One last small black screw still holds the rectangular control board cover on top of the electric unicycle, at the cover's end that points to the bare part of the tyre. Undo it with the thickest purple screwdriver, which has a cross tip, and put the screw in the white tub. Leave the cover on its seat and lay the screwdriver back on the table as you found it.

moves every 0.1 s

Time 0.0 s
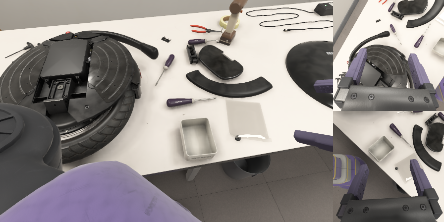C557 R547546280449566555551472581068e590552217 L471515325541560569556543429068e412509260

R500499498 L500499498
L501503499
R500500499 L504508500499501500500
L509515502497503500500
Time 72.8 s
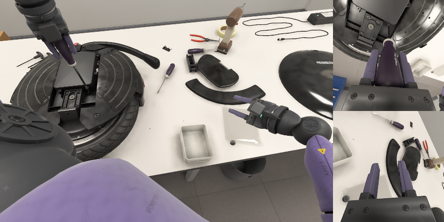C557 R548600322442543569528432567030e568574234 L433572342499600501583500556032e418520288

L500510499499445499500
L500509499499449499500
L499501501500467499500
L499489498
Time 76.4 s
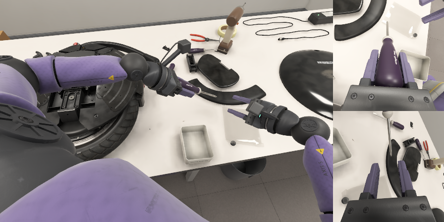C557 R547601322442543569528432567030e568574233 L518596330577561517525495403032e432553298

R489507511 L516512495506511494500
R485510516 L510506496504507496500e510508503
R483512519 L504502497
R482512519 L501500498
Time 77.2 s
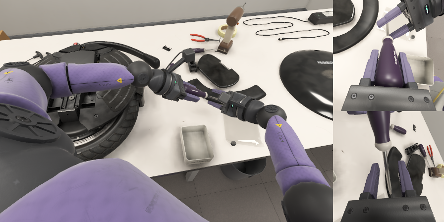C557 R536609335441543568528432567030e554569250 L522599330582556513516499401032e435556298

R498499499
hold
hold
R499498496
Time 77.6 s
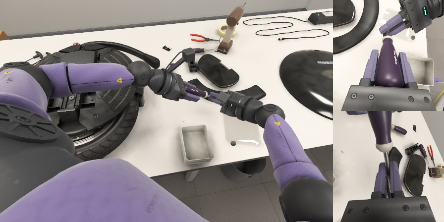C557 R536610336441543568528432567005e553568252 L522599330582556514517500401032e435556298

hold
hold
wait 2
L500499497500500500512
hold
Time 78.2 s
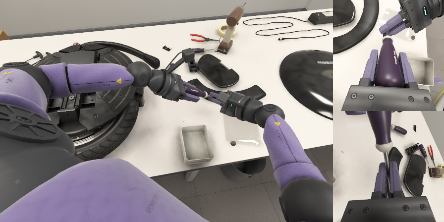C557 R536610336441544568528432567005e553568252 L522599329582556514517500401040e435556298

hold
hold
hold
L499498498
L498497498
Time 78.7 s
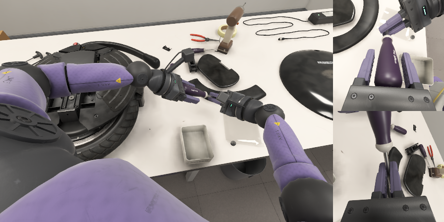C557 R536610336441544568528432567005e553568252 L521599329582556513517499401044e435556298

L496496497500500502500
L495495497499500505500
L496497497498500509500
L499498497498500512500
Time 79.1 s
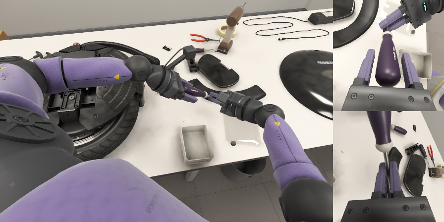C557 R536610336442544568528432567005e553568252 L520598329576564512517499401044e434554299

L500499498498500515500
L500500498498500517500
L500500498498500517500
L499499499497500517500
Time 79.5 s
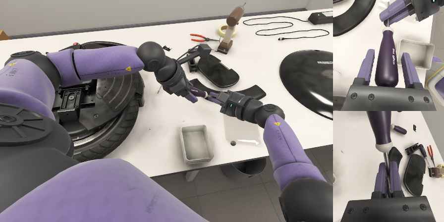C557 R536610336442544568528432567005e553568252 L520598329558581509517499401044e439554302

L499499499497500517500
L499499498498500517500
L499499498498500517500
L499499498498500517500
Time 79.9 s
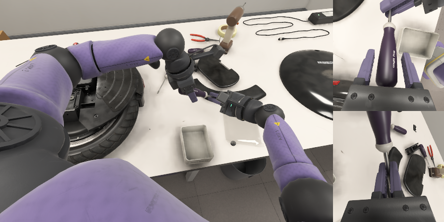C557 R536610336442544568528432567005e553568252 L519598329535594506517500401044e448554306

L499498498498499516500
L499498498498499514500
L499498498498500511500
L499498498499500507500
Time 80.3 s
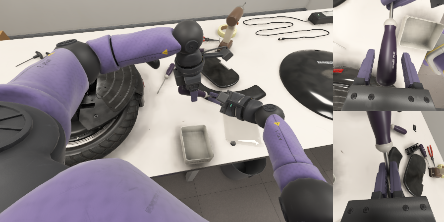C557 R536610336442544568528432567005e553568251 L519598329516599503518500402044e457553309

hold
L500499498500500501500
hold
L500499499500500500460
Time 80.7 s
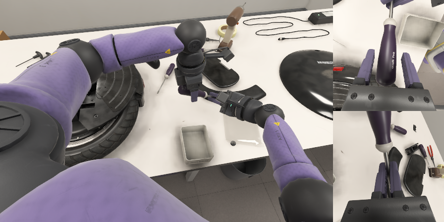C557 R536610336441544568528432567005e553568251 L519598329514599503518500402044e458553309

L500499499500500500460
L500499498500500500460
L500499498500500500462
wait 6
R500497496500500500525
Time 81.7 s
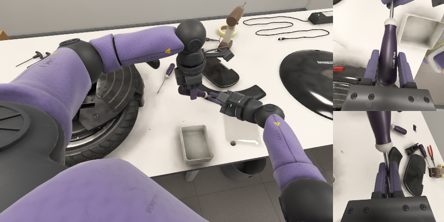C557 R536610336441544568528432567005e553568252 L518597329514599502518500402030e458553309

hold
hold
R499498496 L500499498
hold
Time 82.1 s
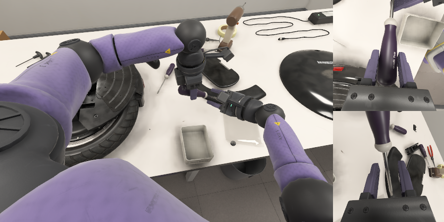C557 R536609336441544568528432568030e553568251 L518598329514599502518500402030e458553309

hold
R502495494
R507492489
R514488480
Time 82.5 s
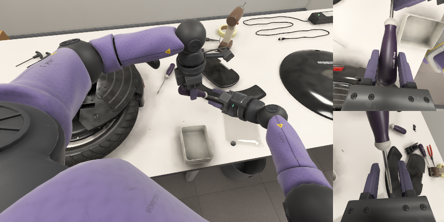C557 R538608334442544568528432568030e555570248 L519598329514599502518500402030e459553309

R521482471
R524480467500502501520 L500501499501500499500
R524482468499505503500e520507467 L498505500501500497500
R521485473498508505500e514506472 L496513503501500495500
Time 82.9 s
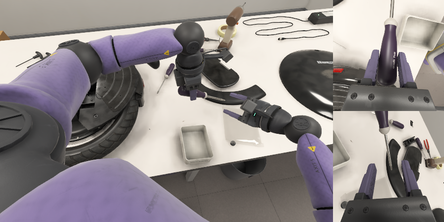C557 R547601322443543570532433567048e567575233 L518599330516599503518500402030e457554309

R518490480497511507500 L495521507502500491500
R517493483497514509500 L494529510502500488500
R516494484497515510500 L493535512503500486500
R516494484497515509500 L492538512504500484500
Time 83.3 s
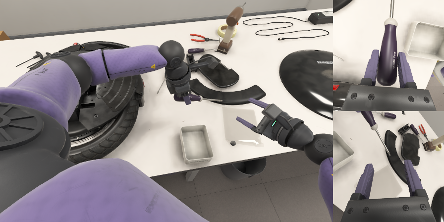C557 R555598314453541578552441562050e571577221 L516612334532594505518499402030e451558306

R515494483496515509500 L492538512503500484500
R515494483496515509500 L492536511503500485500
R516494484497515509500 L494533510503500488500
R516495484497515510500 L496528507502500492500
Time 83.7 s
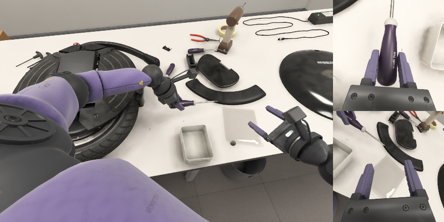C557 R562595308467540585573453550050e573576211 L513628340552585509517500401030e450565301

R516495483497515510500 L498523503501499495500
R516495483497515509500 L499518500501499497500
R516495483496515509500 L500513499
R515495483496515509500 L501509499
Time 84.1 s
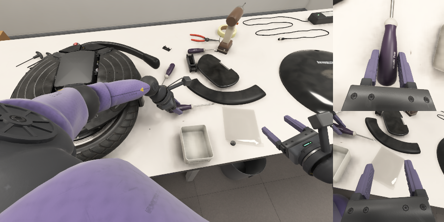C557 R570593301481541589588467534050e573576202 L513637341557582510518500402030e454570299

R515495483496516509500 L501506499
R516496483496516509500 L500502499500500500516
R516496483497515509500
R515495483497515509500
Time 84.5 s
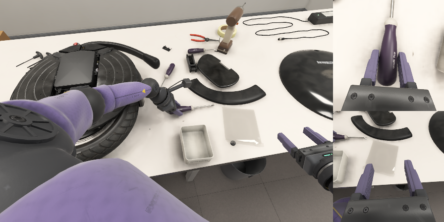C557 R577592294496545589597481513050e570578196 L513639341557582510518500402037e456571298

R515495483496515509500
R515496483496515509500
R515496484497515509500
R512497486497512507500
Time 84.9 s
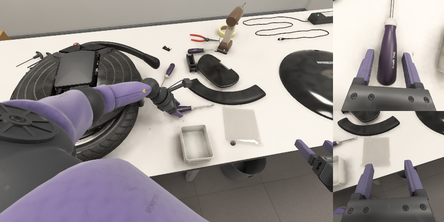C557 R584590287510550586599495491050e567579192 L513639341557582510518500402046e456571298

R508498490498508505500
R504498494499505503500
hold
hold
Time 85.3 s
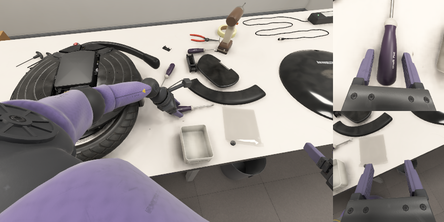C557 R586589284515553584598500483050e566579192 L513639341557582510518500402046e456571298

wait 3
L499499499
R499500499
hold
hold
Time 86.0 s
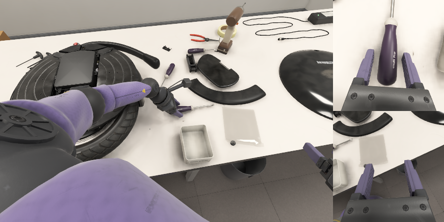C557 R586589284515553584599500483050e566579192 L513639342557582510518500402046e456571298

hold
L499492499
L499484499
L499474499
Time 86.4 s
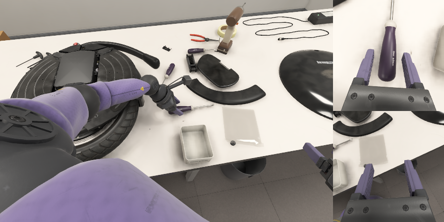C557 R586589284514553584599500483050e565579192 L513635342556582510518500402046e454570299

L499468498
L499478498500499500500e490496500
Le500509492
R500499499 Le506516489
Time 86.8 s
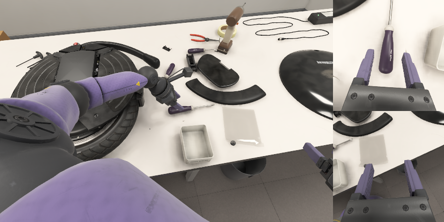C557 R586589284515553584599500483050e566580192 L512627342556582510519500402046e449568299

Le508517488
L500499499e509516488
Le511515487
L500499499501500500500e514515487
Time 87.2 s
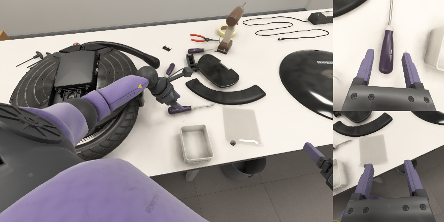C557 R586589284514553584599500483050e566579192 L512627342556582510519500402046e452575293

Le516515487
Le517513488
L497492498500498500504e508509490
L491477498501495499500
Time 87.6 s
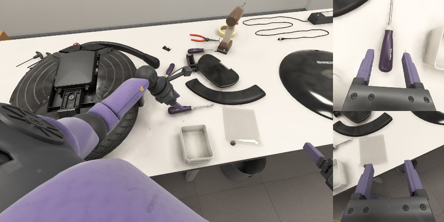C557 R586589284514553584599500483050e565579192 L511624341556582512521500402048e456580288

R499499499 L484468499502490498500
L478469499502486497500
L474472499502484496500
L473474499502483496500
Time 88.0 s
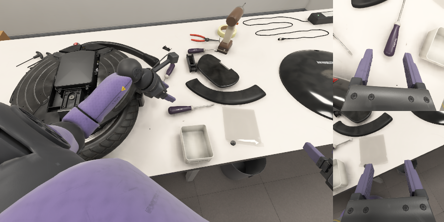C557 R586589284514553584599500483050e566579192 L501611341556578527541502409050e446580282

L472474499502482496500
L472474499502481496500e486501483
L472475499502482496500e490501483
L472476498502482496500
